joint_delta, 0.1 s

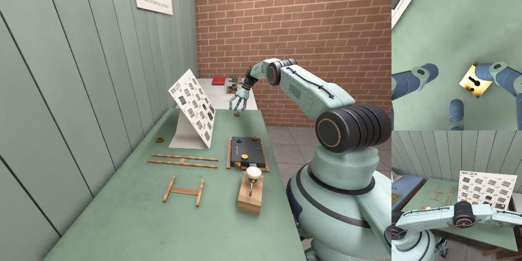R joints 74 70 36 33 76 78, 274 -644 48, 39 14 -91, -86 -30 -41, 48, tips 0 -32 146, 28 16 147, -28 16 146. Torso joints 274. Base. Camera 290 495 524, 20 -85 -49, -98 -20 -6

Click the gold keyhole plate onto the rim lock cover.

R500503499500498500501t500500500i500500500m500500500
